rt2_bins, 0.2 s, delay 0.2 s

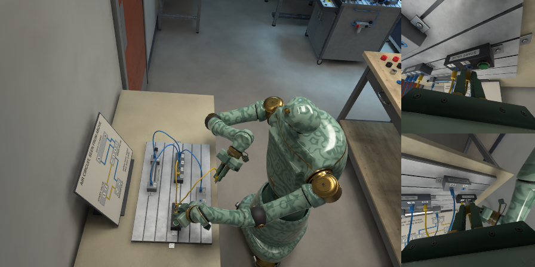R 492 12 168, 62 35 -70, -34 93 15, 12. L 699 95 83, 34 -53 -78, 84 54 1, 12. Base. Camera 891 710 1324, -26 -62 -74, -95 30 8

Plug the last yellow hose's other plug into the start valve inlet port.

0 128 128 128 128 128 128 255 128 128 121 128 128 128 254 128 128 128
